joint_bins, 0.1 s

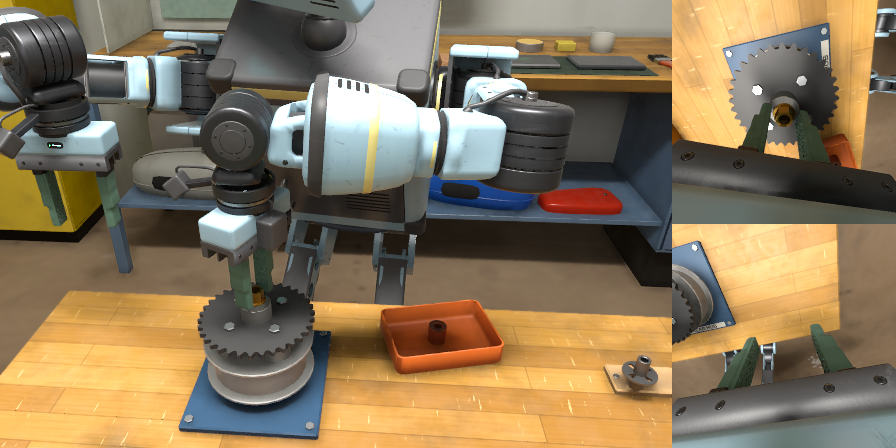R joints 137 49 -83 109 106 -104 53, 473 -236 993, 0 0 -100, 16 -99 0, 62. L joints 133 12 -88 89 -80 94 -28, 497 -2 930, -1 0 -100, -96 28 1, 30. Torso joints 321. Base. Camera 1024 226 1344, -85 -20 -49, -23 97 0

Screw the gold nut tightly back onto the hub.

128 128 128 128 128 128 128 143 129 129 126 130 128 126 169 69 128 128 128 128
